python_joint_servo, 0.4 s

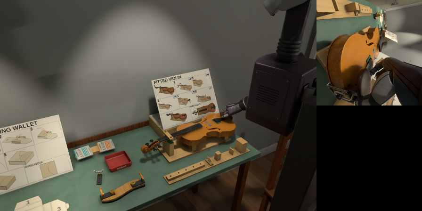R joints 40 70 -93 84 -136 -16 146, 443 -345 122, 64 -18 -74, 28 96 0, 35, tips 13 4 104, 13 66 105, 5 38 53, -8 36 47, -18 36 42. Torso joints 879. Base. Camera -253 787 903, 66 -57 -49, -65 -76 -1
arm.servo_j([0.701, 1.217, -1.629, 1.462, -2.367, -0.283, 2.543])
arm.gripper.move(0.035)
arm.move_thumb(0.013, 0.004, 0.104)
arm.move_index(0.013, 0.066, 0.105)
arm.move_middle(0.005, 0.038, 0.053)
arm.move_ring(-0.008, 0.036, 0.047)
arm.move_little(-0.018, 0.036, 0.042)
torso.move(0.879)
base.move(0.000, 0.000, 0.000)

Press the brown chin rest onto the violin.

arm.servo_j([0.708, 1.219, -1.642, 1.456, -2.379, -0.292, 2.556])
arm.gripper.move(0.020)
arm.move_thumb(0.013, 0.013, 0.104)
arm.move_index(0.013, 0.059, 0.104)
arm.move_ring(-0.008, 0.036, 0.046)
base.move(0.000, 0.000, -0.001)
